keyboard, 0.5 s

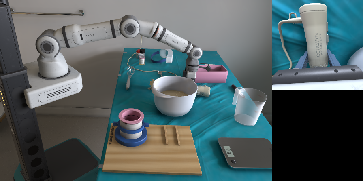R 312 678 1207, -3 99 -11, -21 -11 -97, 53. Base. Camera 701, 1 49 87, 100 -2 0

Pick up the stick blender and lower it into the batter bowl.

> r7 x11
